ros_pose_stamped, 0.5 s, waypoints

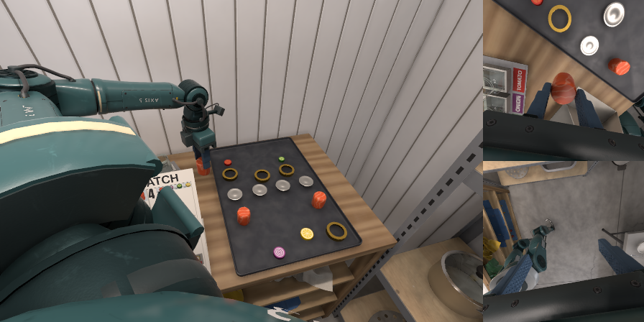R 113 -427 437, 0 0 -100, -34 -94 0, 110. L 324 534 175, 0 0 -100, -7 -100 1, 40. Base. Head 50 42. Camera 83 64 634, 48 57 -67, 77 -64 0
right_pose: {position: {x: 0.1127, y: -0.4269, z: 0.4370}, orientation: {x: 0.985, y: -0.170, z: -0.001, w: 0.000}}
right_gripper: {position: 0.1100}
left_pose: {position: {x: 0.3242, y: 0.5343, z: 0.1750}, orientation: {x: 0.999, y: -0.033, z: -0.001, w: 0.003}}
left_gripper: {position: 0.0404}
base: {forward: 0.0000, left: 0.0000, turn_left: 0.000}
head: {pan: 0.872, tilt: 0.731}

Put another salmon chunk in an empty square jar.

left_pose: {position: {x: 0.1798, y: 0.6606, z: 0.1748}, orientation: {x: 0.999, y: -0.033, z: -0.002, w: 0.001}}
left_gripper: {position: 0.0375}
base: {forward: 0.0002, left: -0.0001, turn_left: 0.000}
head: {pan: 0.870, tilt: 0.731}
